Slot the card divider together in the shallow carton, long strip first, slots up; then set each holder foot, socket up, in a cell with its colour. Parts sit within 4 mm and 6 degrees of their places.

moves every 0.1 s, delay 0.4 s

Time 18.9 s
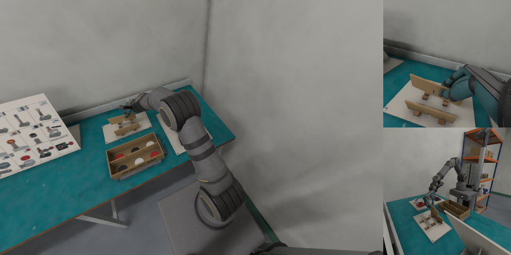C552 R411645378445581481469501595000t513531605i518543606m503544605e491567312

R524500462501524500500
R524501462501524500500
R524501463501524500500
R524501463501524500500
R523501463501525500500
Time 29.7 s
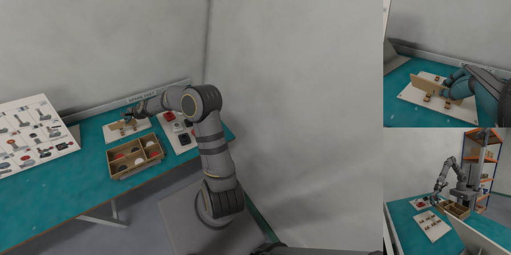C552 R413646368445581481467500595000t513532605i518544606m503545606e503566317

R509500464500525499500e491489468
R509501464499525499500
R508502464499524499500
R508501463499524499500
R508502463500524499500
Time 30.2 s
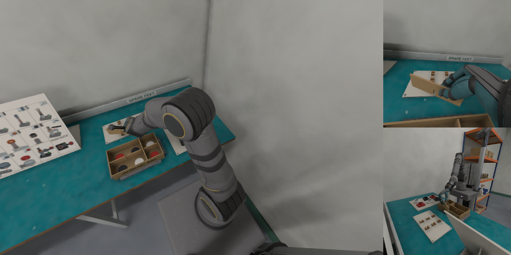C552 R417644354441581501502500600000t513532605i518544606m503545606e496556298

R507502463500524499500
R507503464500524499500
R507504465499524499500
R506507467499523499500
R505510472499521500500
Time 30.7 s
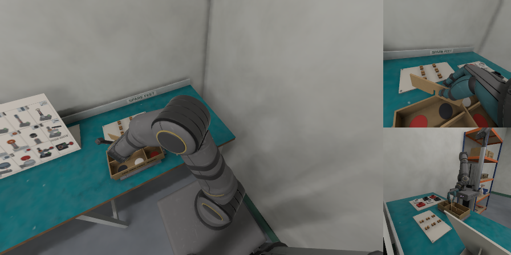C552 R420645339446581522538501593000t513532605i518544606m503545606e493554289

R503508482500515500500
hold
R501501498
hold
hold
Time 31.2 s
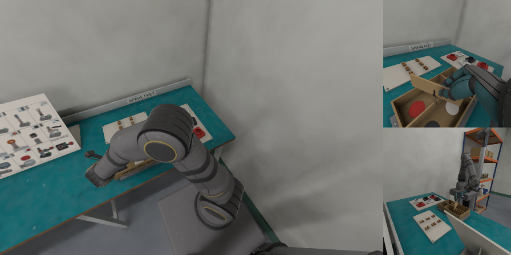C552 R423647326456582538566501575000t513532605i518544606m503545606e486557287

R501502501500501499500
R502504501501502499500
R502508500
R501510500
R500511500500504500500
R499511499500508500500
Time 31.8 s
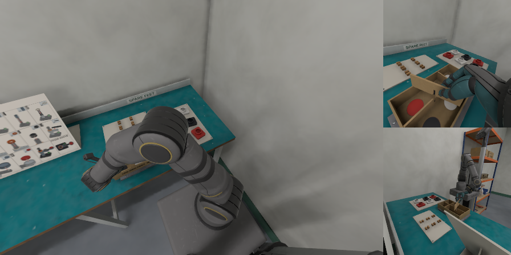C552 R423648324459582540570500572000t513532605i518544606m503545606e484558287

R498512498500514500500
R497513498500518500500
R497516498500520500500
R497517498500519500500
R498518498500514500500
